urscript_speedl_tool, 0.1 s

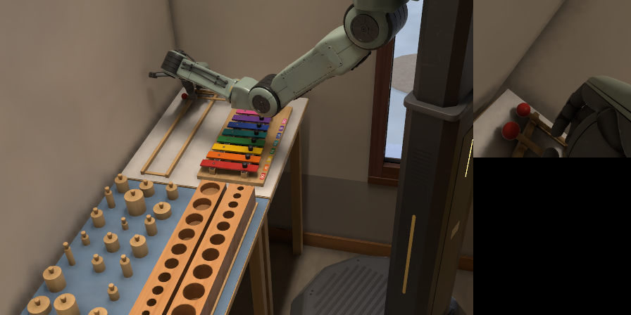R -216 1039 1780, 11 98 18, 28 -20 94, 7, tips 22 37 129, 24 75 130, 8 52 90, -13 48 80. Base. Camera 1814, -5 60 80, 100 8 0

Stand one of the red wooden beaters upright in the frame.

speedl(in_tool([-0.004, -0.006, 0.025, 0.00, 0.00, 0.00]), a=5)
rq_move(239)
set_thumb([0.000, 0.000, 0.000])
set_index([0.000, 0.000, 0.000])
set_middle([0.000, 0.000, 0.000])
set_ring([0.000, 0.000, 0.000])
set_base([0.000, 0.000, 0.00])
